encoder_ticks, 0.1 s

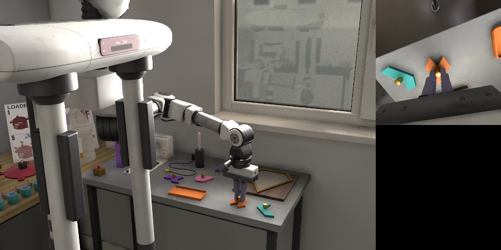R joints -13 86 101 123 100 83 79, 504 -296 24, 0 0 -100, 18 98 0, 12. Torso joints 610. Base. Camera -652 -672 651, 86 42 -29, 44 -90 -2
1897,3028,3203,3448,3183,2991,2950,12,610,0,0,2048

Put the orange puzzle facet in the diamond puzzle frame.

1895,3035,3192,3451,3171,2996,2951,0,610,0,0,2048
